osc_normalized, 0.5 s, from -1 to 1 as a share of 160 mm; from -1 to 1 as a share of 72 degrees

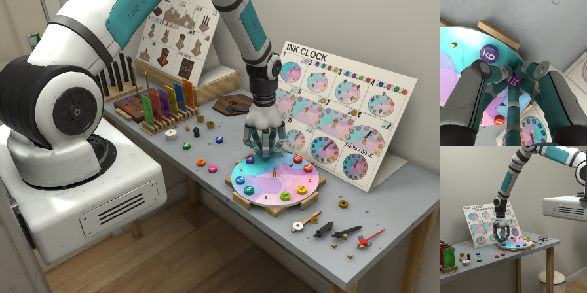R 601 142 52, 0 1 -100, 93 -37 0, 18, tips 0 -17 145, 16 -5 146, 10 14 146, -10 14 146, -16 -5 145. Base. Camera -62 -584 721, 48 68 -55, 79 -61 -7

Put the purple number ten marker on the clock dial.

[0.001, 0.004, -0.036, -0.008, -0.001, 0.021, 0.96, 0.000, 0.000, 0.000, 0.000, 0.000, 0.000, 0.000, 0.000, 0.000, 0.000, 0.000, 0.000, 0.000, 0.000, 0.000, 0.000, 0.000, 0.000]
